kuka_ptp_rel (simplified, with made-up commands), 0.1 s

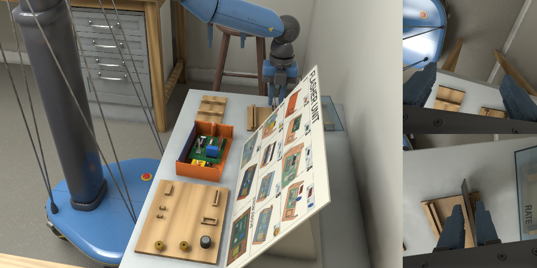R joints -21 39 30 0 -70 106, 587 -24 45, 0 0 -100, 100 8 0, 20. L joints -12 -2 108 0 -106 -71, 412 147 137, 0 0 -100, 99 13 0, 94. Torso joints 807. Base. Camera 542 -1037 695, -14 77 -62, 98 18 0

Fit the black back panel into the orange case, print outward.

R: PTP_REL {A1 0.02, A2 0.12, A3 -0.22, A4 0.00, A5 0.10, A6 -0.02}
R: GRIP(13.6)
